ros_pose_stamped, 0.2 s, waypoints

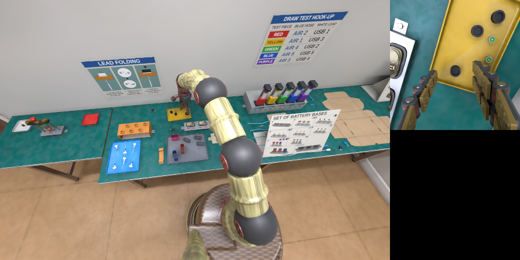R 733 272 61, 0 0 -100, 84 53 0, 57. Base. Camera 49 196 930, 51 0 -86, 1 -100 0
pose: {position: {x: 0.7334, y: 0.2718, z: 0.0607}, orientation: {x: -0.482, y: -0.876, z: -0.003, w: 0.000}}
gripper: {position: 0.0574}
base: {forward: 0.0000, left: 0.0000, turn_left: 0.000}

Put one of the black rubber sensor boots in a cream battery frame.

pose: {position: {x: 0.7334, y: 0.2717, z: 0.0516}, orientation: {x: -0.481, y: -0.877, z: -0.004, w: 0.000}}
gripper: {position: 0.0324}
base: {forward: 0.0002, left: 0.0002, turn_left: 0.000}
